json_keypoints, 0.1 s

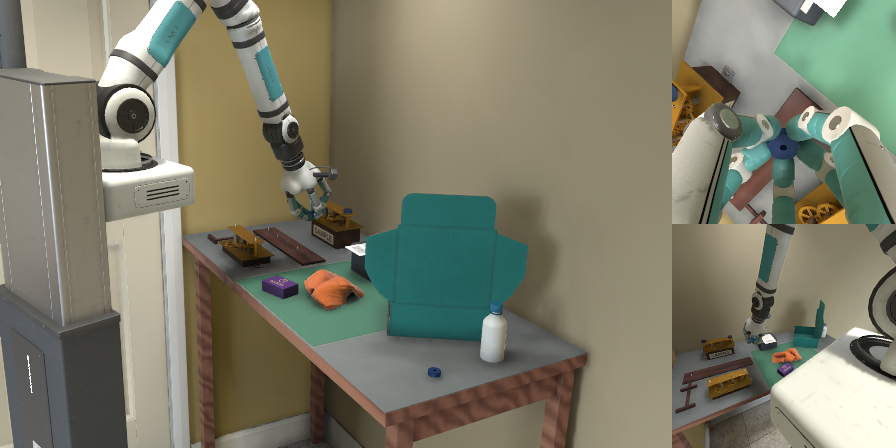R 591 -6 149, 44 0 -90, -73 58 -36, 20, tips 0 -18 146, 16 -5 145, 10 14 145, -11 15 145, -17 -6 145. Camera -653 -1302 663, 69 67 -29, 70 -71 2
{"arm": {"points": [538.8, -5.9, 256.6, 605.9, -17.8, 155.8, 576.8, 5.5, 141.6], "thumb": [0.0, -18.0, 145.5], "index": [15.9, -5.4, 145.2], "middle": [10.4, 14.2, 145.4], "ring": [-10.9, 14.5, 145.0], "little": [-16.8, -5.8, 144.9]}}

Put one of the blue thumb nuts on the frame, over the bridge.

{"arm": {"points": [525.5, 48.1, 256.4, 586.4, 48.4, 152.3, 565.8, 58.9, 143.2], "thumb": [0.0, -12.6, 142.6], "index": [9.3, -2.8, 141.6], "middle": [6.1, 6.7, 140.5], "ring": [-7.6, 7.9, 141.2], "little": [-9.3, -3.1, 141.2]}}
